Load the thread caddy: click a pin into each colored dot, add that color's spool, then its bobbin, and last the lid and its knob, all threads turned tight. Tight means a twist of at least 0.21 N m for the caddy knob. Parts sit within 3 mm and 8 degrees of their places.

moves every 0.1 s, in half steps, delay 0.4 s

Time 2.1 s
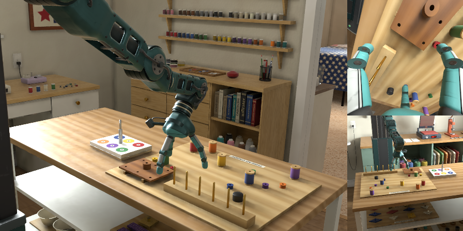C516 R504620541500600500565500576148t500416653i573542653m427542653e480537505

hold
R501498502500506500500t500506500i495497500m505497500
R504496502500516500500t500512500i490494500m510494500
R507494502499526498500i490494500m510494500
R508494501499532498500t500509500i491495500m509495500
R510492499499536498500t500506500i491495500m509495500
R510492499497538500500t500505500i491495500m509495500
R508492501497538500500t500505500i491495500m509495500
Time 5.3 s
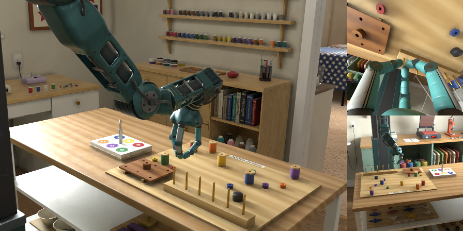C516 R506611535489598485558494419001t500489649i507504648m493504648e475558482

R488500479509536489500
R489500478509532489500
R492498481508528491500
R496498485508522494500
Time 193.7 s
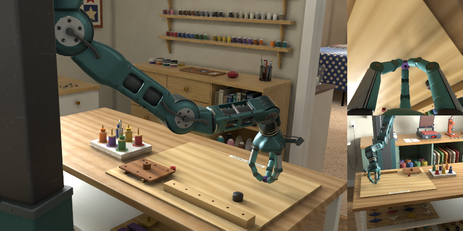C516 R573627536500600500447500415015t500485652i514508652m485508652e502568497

R482490514500496500500
R465484529500492500500
R443486545500486500500
R427488557500482500500
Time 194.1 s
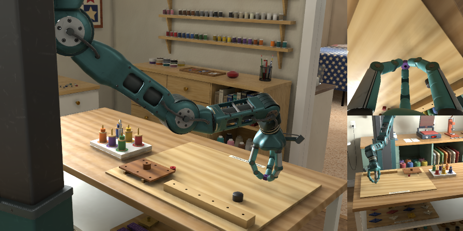C516 R573627537500600500448500415015t500485652i514508652m485508652e502568497

R417490564500482500500
R414488563498480501500
R412486563498478501500
R413484561500478500500
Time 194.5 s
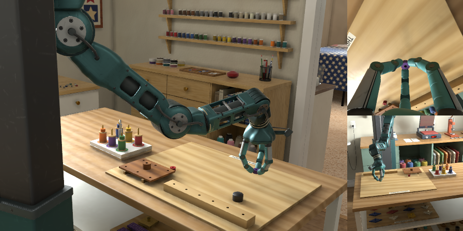C516 R562624546500600500456500410015t500485652i514508652m485508652e495574500

R412482559501478502500
R412480559501478502500
R412478559500478500500
R411478555500478500500
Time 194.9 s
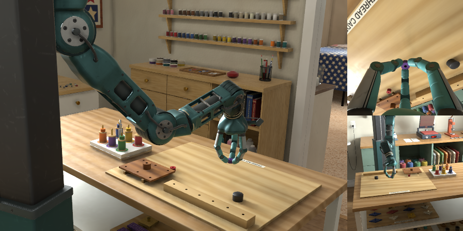C516 R543621559501600500470500404015t500485652i514508652m485508652e485580505

R411478555501478502500
R412476553501478502500
R409476552498478501500
R409476552500476500500
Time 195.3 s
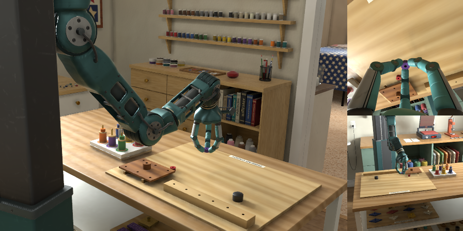C516 R524616572501600500487500401015t500485652i514508652m485508652e477582511

R409476552500476500500
R408476550501476502500
R407476548501478502500
R405478547500478500500
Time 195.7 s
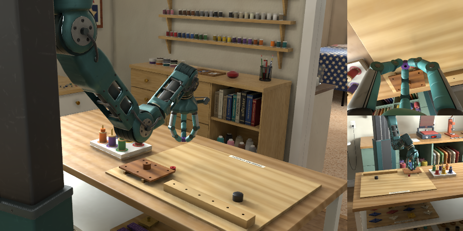C516 R504611583501600500504500400015t500485652i514508652m485508652e470582517

R406480544500476500500
R404484545500476500500
R403488543500478500500
R403494543501478502500
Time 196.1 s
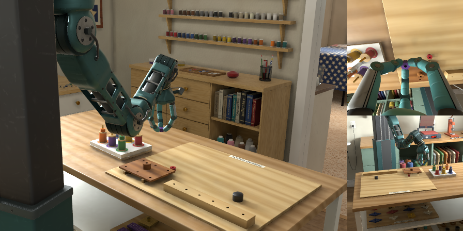C516 R484606594502600500521500402015t500485652i514508652m485508652e463580524

R404502541501478502500
R405510538500478500500
R416518533500482500500
R433524526501486502500
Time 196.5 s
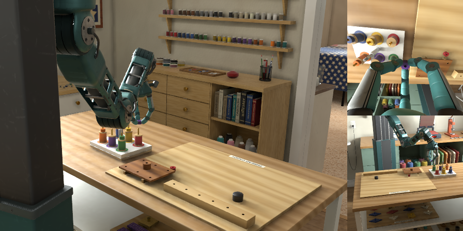C516 R463604604502600500537499407015t500485652i514508652m485508652e454576531

R455528518503490501500
R475526509
R490518502500498500500
hold
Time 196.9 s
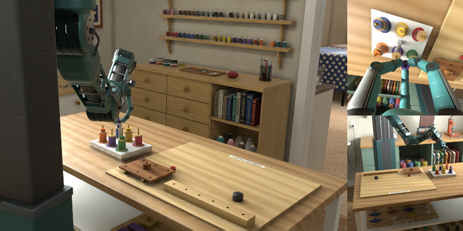C516 R445607611502600500550499413015t500485652i514508652m485508652e446573535

hold
hold
R500506500t500508497i488495494
R500512500
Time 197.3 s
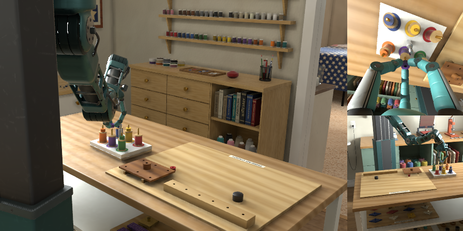C516 R442611612502600500552499415015t500485652i514508652m485508652e445574535

R500514500i488495494
R501512502i488495494
Ri488495494
Ri488495494m511494494
Ri488495494
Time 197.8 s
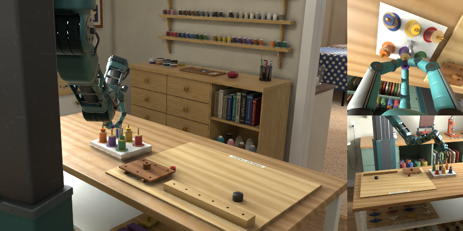C516 R442613612502600500552499415015t500485652i514508652m485508652e445574534

Ri488495494
R500502500i488495494
R499512498i488495494
R499522498i488495494
R500524500i488495494
R500520500t500506497i491496496m508495496
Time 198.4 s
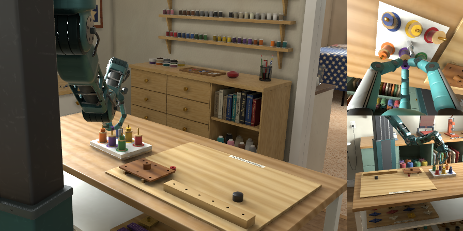C516 R442614612502600500552499415015t500485652i514508652m485508652e445574534

R502512499t500502499i497499499m503498499
Rt500499500i501500500m499500500
R500500500t500499500i501501500m499501500
Rt500498500i502501500m498501500
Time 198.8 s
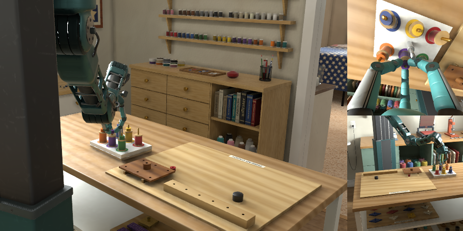C516 R442618612502600500552499415015t500485652i514508652m485508652e445575533

Rt500498500m498501500
Rt500494500i504502500m496502500
Rt500495500
Rm499501500
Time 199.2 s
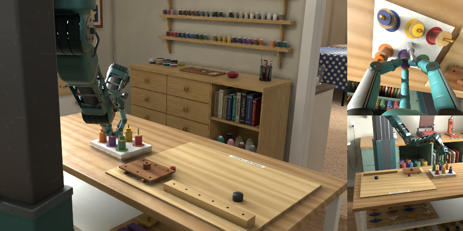C516 R442619612502600500552499415019t500483653i515509653m484510652e445576533

R500496500
R502474499
R507450497500502500500
R529438482500510500500
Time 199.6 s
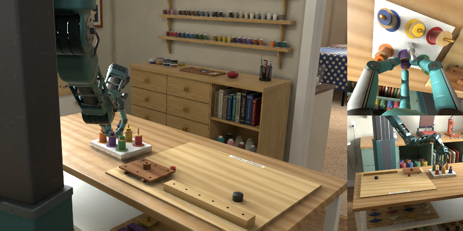C516 R442619612502600500552499415028t500478653i519511653m480511652e445576533

R557442466500520500500t500498500i501501500m498501500
R579470452501528502500
R591500444498532501500t500499500
R592522441498532501500
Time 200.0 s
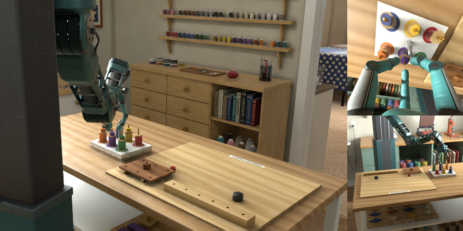C516 R444610611502600501550500413028t500478653i519511653m481511652e446575533

R590530442500532500500
R588536441500534500500
R585538440498534501500
R584538438498536501500
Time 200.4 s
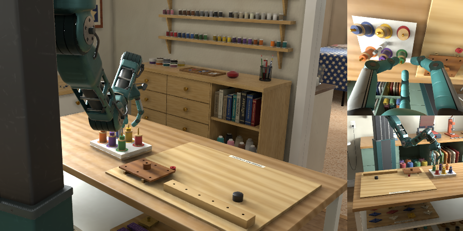C516 R463608599501600501529500404031t500476653i520512653m479512652e453581525

R585536436499536498500
R585532436499536498500
R583528435500536500500
R572522441500532500500
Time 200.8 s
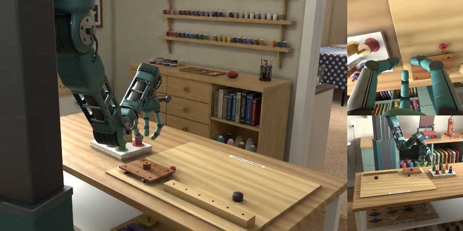C516 R481616586500600500503500400031t500476653i520512653m479512652e458588514

R560518449500528500500
R546518462499522498500
R531516475499514498500
R514510487
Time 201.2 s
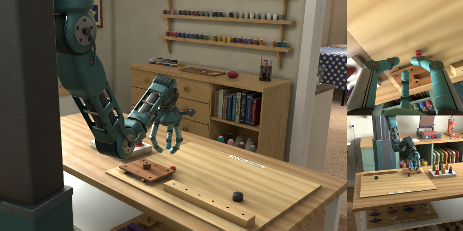C516 R498622573500600500477500403031t500476653i520512653m479512652e461591505

R505504496500502500500
hold
R498500501
hold
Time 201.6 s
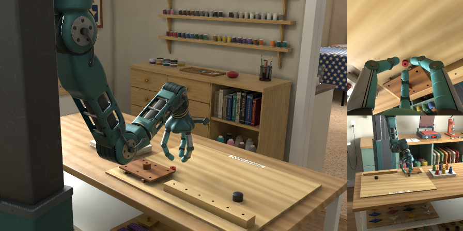C516 R506625566500600500467500406031t500476653i520512653m479512652e462593501

hold
R497516499
R497530499
R497528499
R498518501
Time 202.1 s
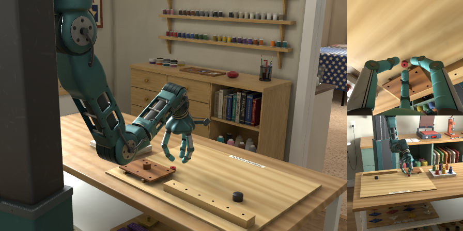C516 R506625566500600500466500406031t500476653i520512653m479512652e462593501

R500512500
R501506502
R508502507
R513502514
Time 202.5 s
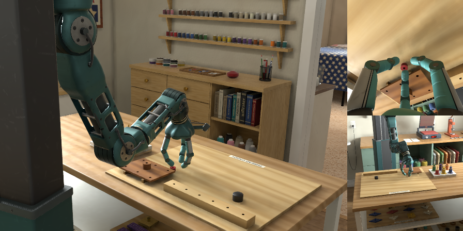C516 R505631566500600500466500406031t500476653i520512653m479512652e461593500

R519502518
R519502518m500500501
R512500512
R504498505
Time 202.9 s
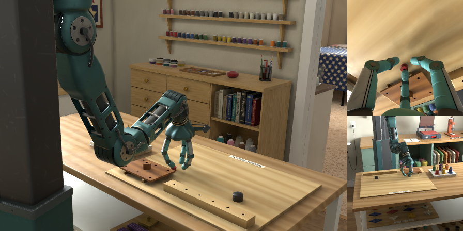C516 R506631568500600500466500406031t500476653i520512653m479512652e462593501

R500492500
R497486499
R487484499
R478486499
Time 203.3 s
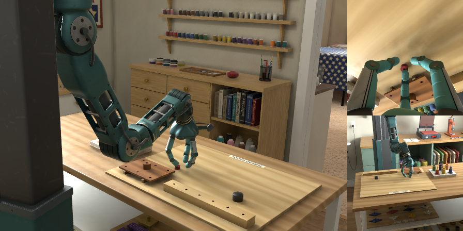C516 R509631570500600500466500406031t500476653i520512653m479512653e464591503

R476488500
R480490500
hold
hold
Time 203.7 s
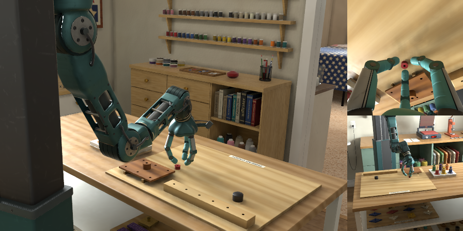C516 R507628570500600500466500406031t500476653i520512653m479512653e463592503

R500500500
hold
R500502500
R500512500
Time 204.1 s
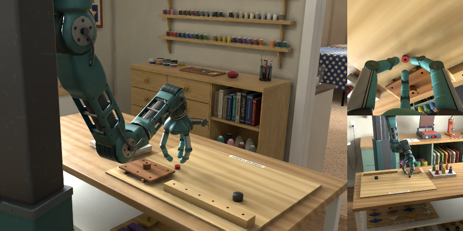C516 R504627570500600500466500406031t500476653i520512653m479512653e462592503

R500522500
R502528499
R502526499
R500522500
R500516500t500503500i497498500m503498500
Rt500506500i495497500m505497500
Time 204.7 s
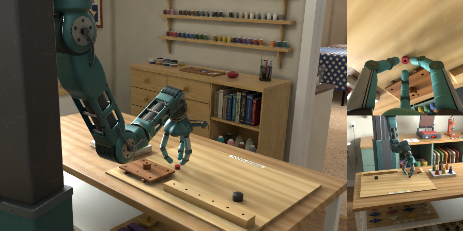C516 R504630570500600500466500406031t500476653i520512653m479512653e461592502

R500502500500498500500
Rt500506500i495497500m505497500
Rt500506500i495497500m505497500
Rt500506500i495497500m505497500
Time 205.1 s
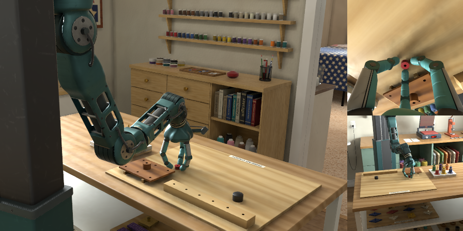C516 R504634570500600500466500406029t500478653i519511653m480512653e461593502

Rt500502499i497498499m503498499
R500500500t500505497i493496496m507496496
R500496500498502501500t500508495i489494493m511494493
R500486500t500509495i488493493m512493493
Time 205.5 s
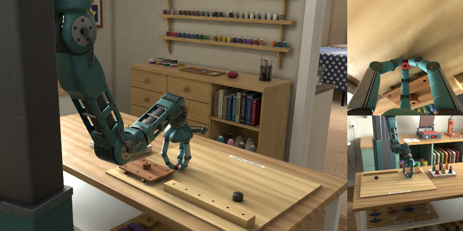C516 R504634570500600501467500406018t500484653i515509653m484509653e461593502

R500474500
R500468500
R500470500
R500482500
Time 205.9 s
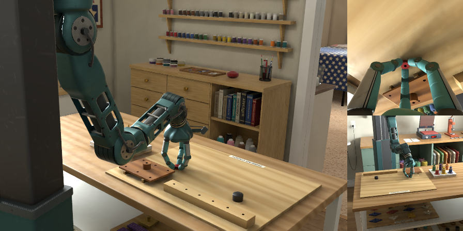C516 R504633570500600500466500406015t500485652i514508653m486508653e461593502

hold
hold
R488490516500492500500
R474480536500482500500
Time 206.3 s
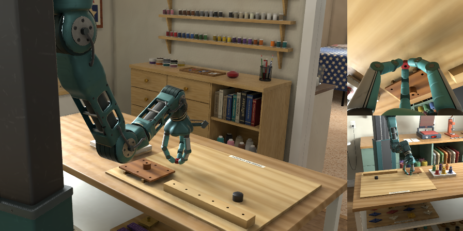C516 R504627570500600500466500406015t500485652i514508653m486508653e462592503

R459474556499474498500
R448474569499468498500
R440468577500466500500
R438464578501464502500
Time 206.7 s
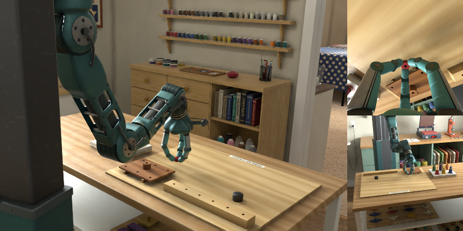C516 R502625574500600500472500404015t500485652i514508653m486508653e462591506

R438462576500464500500
R436460577500466500500
R435462575500466500500
R436468572500468500500
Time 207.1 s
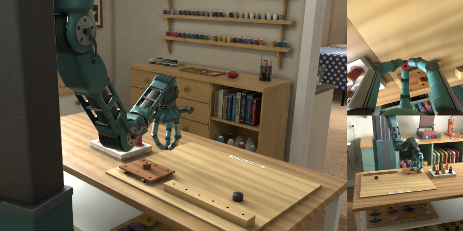C516 R491619587501600499493499400015t500485652i514508653m486508653e462585517

R442480566501472502500
R448490556501476502500
R461502539503482501500
R475510527502488499500
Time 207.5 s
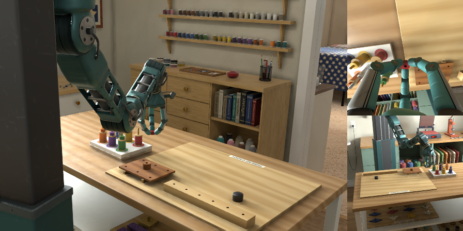C516 R477611604501600499520498402015t500485652i514508653m486508653e459575530

R488508512
hold
hold
R501508502
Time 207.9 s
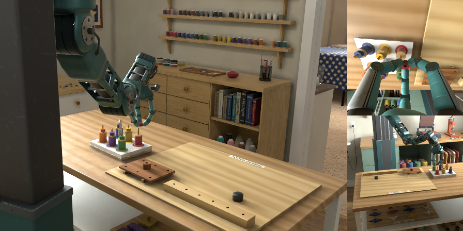C516 R468610615501600499535499406015t500485652i514508653m486508653e456568537

R501514502
R499514503
R500512500
hold
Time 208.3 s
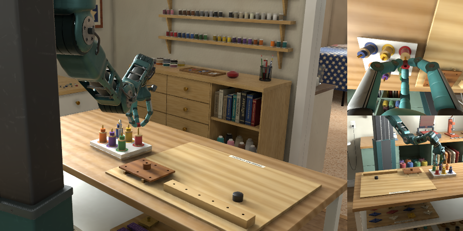C516 R467611616501600499536499407015t500485652i514508653m486508653e456568537

R500502500
hold
Rt500507497i488494493m512494493
R500502500i488494493m512494493
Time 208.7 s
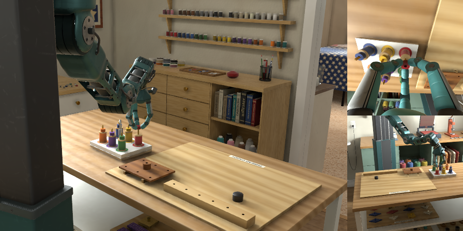C516 R467614616501600499536499407015t500485652i514508653m486508653e456569537

R500512500i488494493m512494494
R500522500i488494494m512494494
R499524498
R500522500t500505498i491496496m509496496
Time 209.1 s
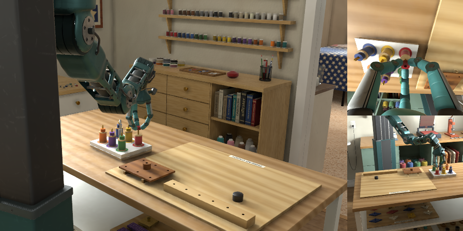C516 R467614616501600499536499407015t500485652i514508652m486508652e456569537

R500512500500498500500t500502500i497499499m503499499
Rt500499500i501500500m499500500
Rt500499500m499501500
Rt500498499i501501499m498501499
